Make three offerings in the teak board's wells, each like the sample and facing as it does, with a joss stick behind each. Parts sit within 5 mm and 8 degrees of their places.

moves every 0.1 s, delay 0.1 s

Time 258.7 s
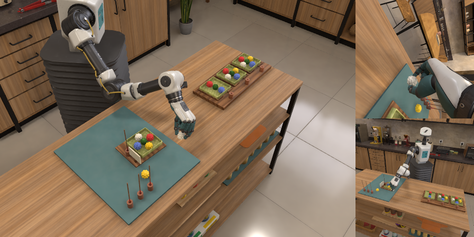C545 R505745483476591465582500443014t515526624i516566625m506544564r490542558l479541553e432736541

R522494553500502500500
R523495555500502500500
R522496554500502500500
R522498554500502500500
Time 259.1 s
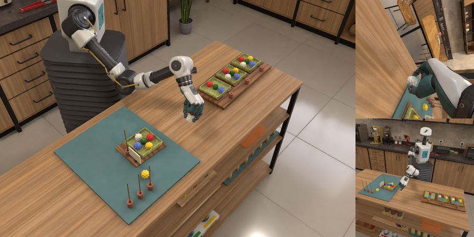C545 R515743505475591466580500440014t515526624i516566625m506544564r490542558l479541553e443738559

R522498553500502500500
R522499554500502500500
R522500554500502500500
R522501554500502500500
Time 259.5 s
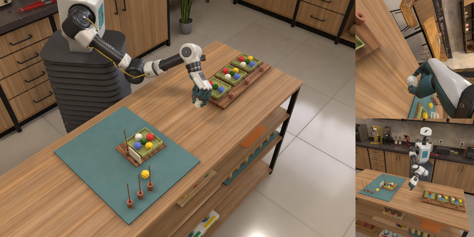C545 R524743527474591467578500438014t515526624i516566625m506544564r490542558l479541553e451736577

R522501553500502500500
R522502553
R522504553500502500500
R520508548
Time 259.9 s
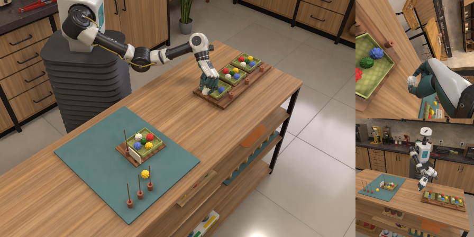C545 R534744549473591467577500436014t515526624i516566625m506544564r490542558l479541553e456731593

R516513541
R509520525501501500500
R504523511
R500520502
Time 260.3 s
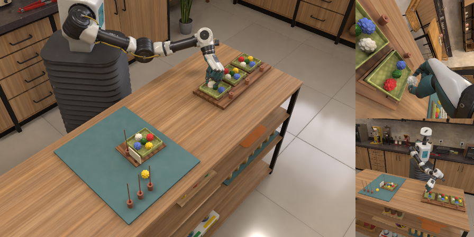C545 R541750566472590468576500434014t515526624i516566625m506544564r490542558l479541553e459725601

R499514500
R499507501
R499503501
hold
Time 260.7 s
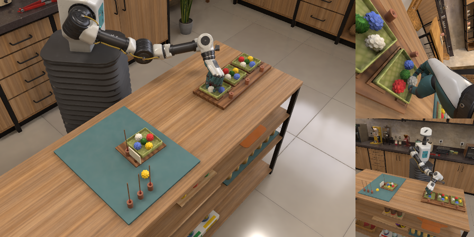C545 R541757566472591469575500434014t515526624i516566625m506544564r490542558l479541553e458726601

hold
hold
Rt501508498i500494499
hold
R499499500
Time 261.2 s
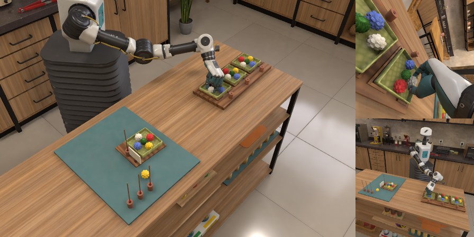C545 R541758566472591469575500434014t515526624i515566625m506544564r490542558l479541553e458727601

hold
R499498500499500500500
R499498501
hold
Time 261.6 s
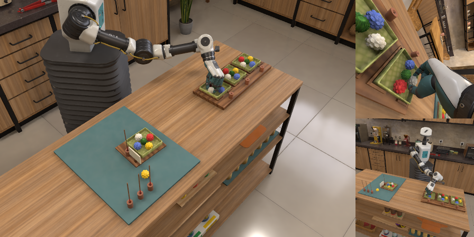C545 R541758565472591468575500434013t515527624i515567626m506544564r490542558l479541553e458727601

Rt500505499i501494499
Rt500502500i500498500
R499499501t500499500i500501500
Rt500497500i500503500
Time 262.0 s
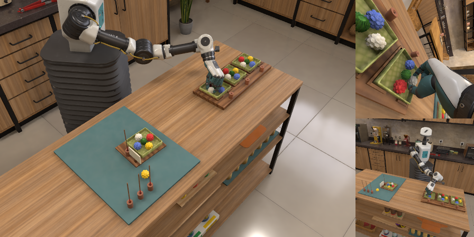C545 R541758565472590468575500434014t515527624i515568626m506544564r490542558l479541553e458727601

R499498501t500495500i500505500
R499494500t500491500i500509500m500499504r500500502l500498502
R499489500t500493500i500506499m500500506l500499504
R498480498500501499500t500496500m500500506r500499506l500499503
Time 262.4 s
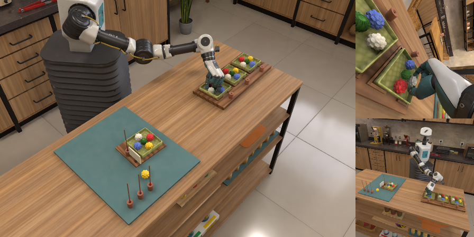C545 R541757565472590468575500434022t515521624i515574626m506544565r490542558l479541553e458727601

R497473493501502499500m500500506
R493475477502507498500r500499504l500500502
R488481460502511498500
R484489449503514497500m500500501r500500502
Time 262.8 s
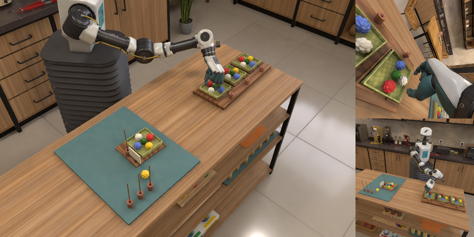C545 R540749561472591470572500431028t515517624i515577625m506543573r490541564l478540556e459725599

R483490447503515496500l500500502
R481491446503516496500
R480491448502516496500
R478492447502516496500l501499501
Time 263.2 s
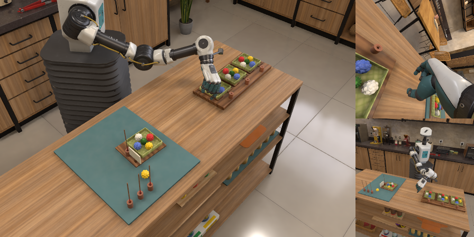C545 R533746539472594481556500417028t515517624i515577625m506543574r490541566l478540559e460726585

R477493448502516496500
R475494448502516495500
R474494449501516495500
R471495449501516495500
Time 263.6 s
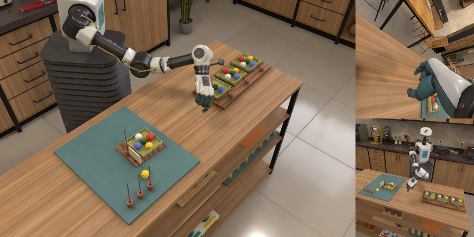C545 R525743518474596490536500407028t515517624i515577625m506543574r490541566l479539560e458725570

R470496451501516495500
R469498452501516495500
R468499452500517495500
R467500453500517495500
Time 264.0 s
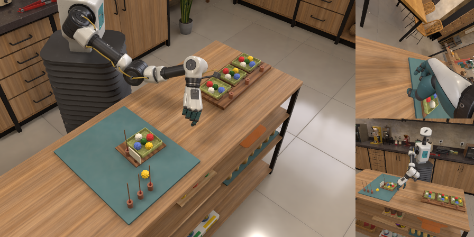C545 R513743497480598497513500401028t515517624i515577625m506543574r490541566l479539560e452725556

R466500455500516495500
R464501456499516495500
R463502456499516495500
R463503458499515496500
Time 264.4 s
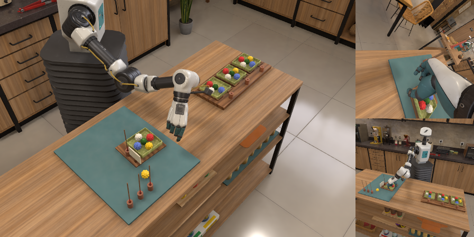C545 R499744477487599501489500401028t515517624i515577625m506543574r490541566l479539560e444724542

R461504459498516496500
R460504460498516495500
R460505462498515495500
R462504466498514496500
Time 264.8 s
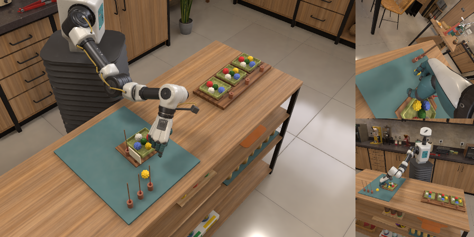C545 R484746459494600502467500406028t515517624i515577625m506543574r490541566l479539560e435723531

R466505471498512497500
R475507479498509498500
R483509487499506498500
R490508495499503499500
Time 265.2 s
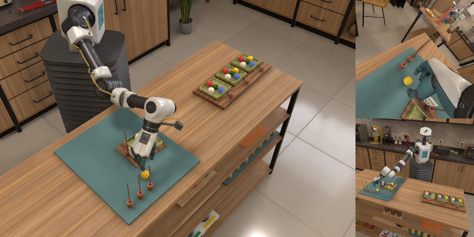C545 R470750446499600500451500413028t515517624i515577625m506543574r490541566l479539560e427721524

R494504499
R497501501
hold
hold
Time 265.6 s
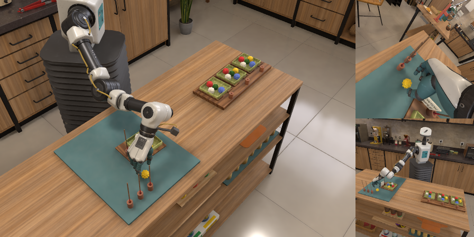C545 R468753444500600499448500414028t515517624i515577625m506543574r490541566l479539560e425721523

hold
hold
R499498502
hold
R499498503
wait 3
R498512501500501500500t500505500i500496500
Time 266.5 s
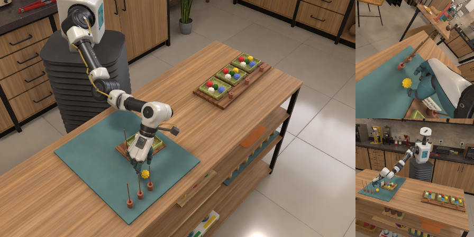C545 R468753445500600499449499414028t515517624i515577625m506543574r490541566l479539560e425722524

R498525501501501500500
R499524501t500505500i500496500
R499510501t500504500i500496500
R499502502t500504500i500496500
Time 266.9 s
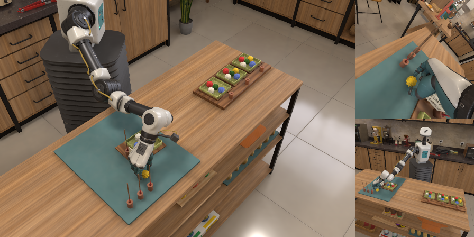C545 R468761444500600501448500415021t515522624i515573625m506543574r490541566l479539560e425723525

Rt500504500i500496500
Rt500504500i500496500
Rt500504500i500496500
Rt500501500i501500500
Rt500504499i501496499m500500499r500500499l500501499
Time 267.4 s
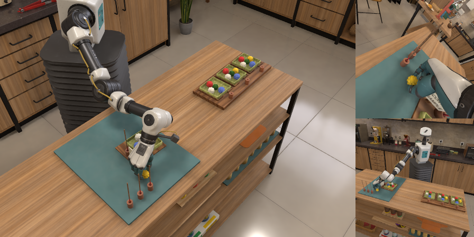C545 R468762444500600500448500415014t515526625i515569625m506543574r490541566l479539560e425724525

R499497501t501507498i501494498m500500497r500500497l500500497
R499492501i500494499l501500497
R499486502i500494499m500500497r500500497l501500497
R502477504500499499500t500506499m500500497r500500497l501500497
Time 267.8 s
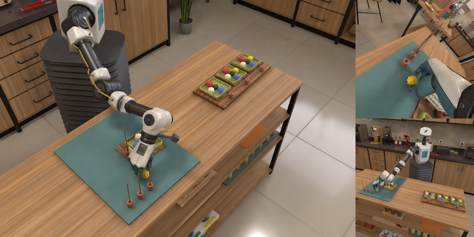C545 R468761444500600501448500415013t515528624i516568625m506543571r490541564l479539557e425723525

R507472508500497500500m500500497
R517473515500494500500i501494499m500500497r500500497l500500498
R528477524500491500500
R537482531500489500500i501493499m500500497r499501498l500501499
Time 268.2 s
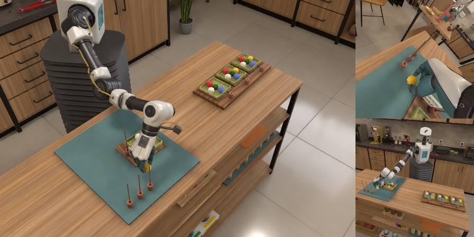C545 R472752447500600500452500413011t515529624i515567625m507544568r491540560l479539554e427722525

R540486534499487500500
R539489535500487500500
R539489536500486500500t500507499m500501499r500501499l500501499
R538490538500486499500
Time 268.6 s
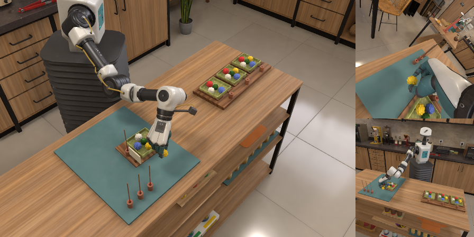C545 R488746460500600500468500405011t515529624i516566625m507544565r490541559l479540553e436723532

R538491540500486499500
R536492541500486500500
R536492542500486500500
R534494543500486500500
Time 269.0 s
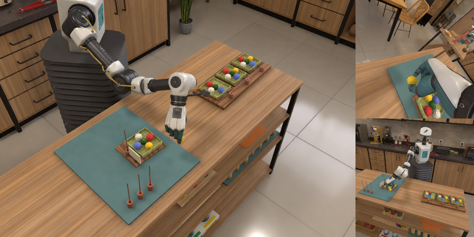C545 R504743476500600500487500401011t515530624i516566625m507544564r490542558l479541552e444724542

R533495544500486499500
R532496544500486499500
R531498545500486500500
R530499547500486500500
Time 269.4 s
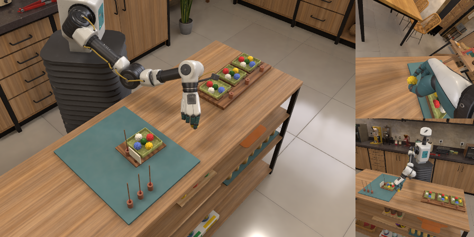C545 R519741494500600500507500400010t515530624i516566625m507544564r490542558l479541552e451725553

R528500548500486499500
R526500548500486499500
R525502549500486500500t501506498r500501499
R524502549500486500500
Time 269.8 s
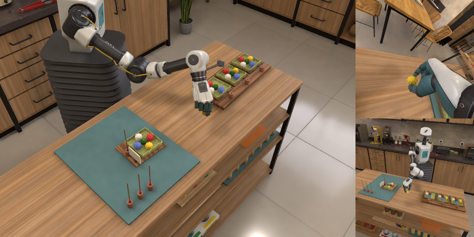C545 R531742513501600500528500404010t515530624i516566625m507544564r490542558l479541552e456726565

R523503549501486500500
R520503548501487500500
R518503545500488499500
R513502536500491499500
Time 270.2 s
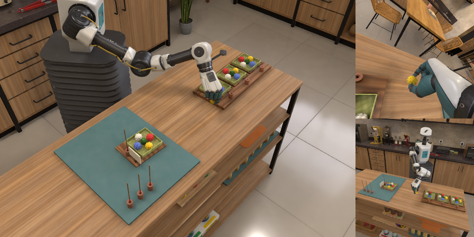C545 R541744533500600501546501411010t515530624i516566625m507544564r490543557l479541552e458726577

R509501527500493500500
R504499515500496500500
R501499506
hold
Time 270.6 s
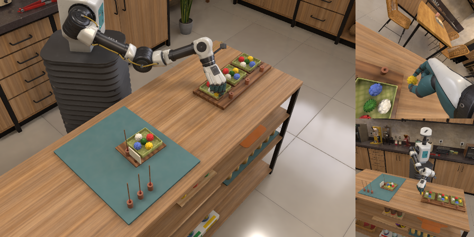C545 R545745545500600500555500417010t515530624i516566625m507544564r490543557l479541552e459726584

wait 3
R499498500
hold
R499498500
hold
hold
